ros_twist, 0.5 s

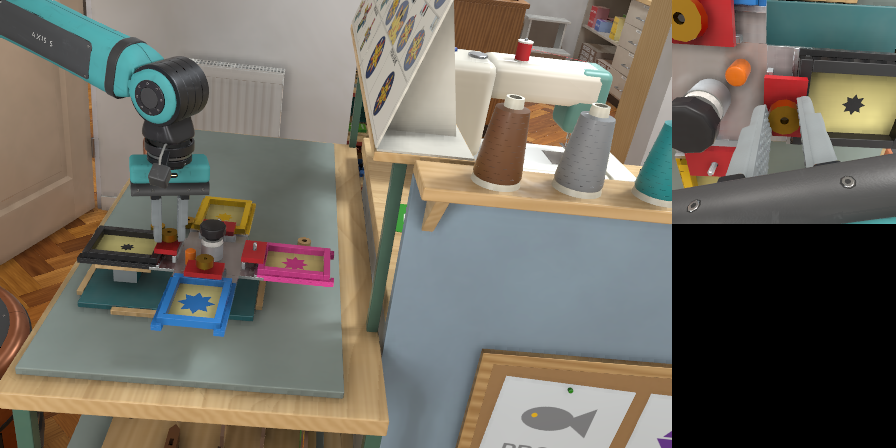R 622 -402 109, 0 0 -100, -100 -9 0, 23. Camera 641 -1324 620, 22 86 -46, 97 -19 11

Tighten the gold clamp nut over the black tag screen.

twist: {linear: {x: 0.000, y: -0.001, z: 0.000}, angular: {x: -0.01, y: 0.00, z: -2.09}}
gripper: {position: 0.000}
